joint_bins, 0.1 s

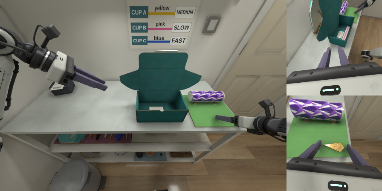R joints 53 103 -86 118 -143 28 64, 428 -521 26, 65 -13 -75, -20 -98 0, 106. L joints 55 39 -21 108 -94 97 -14, 494 141 254, 27 -62 -73, -91 -41 0, 30. Torso joints 304. Base. Head -4 43. Camera 153 -6 499, 73 -6 -68, -8 -100 0

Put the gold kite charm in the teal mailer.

128 128 128 128 128 128 128 205 128 128 128 128 128 128 128 59 128 128 128 128 128 128
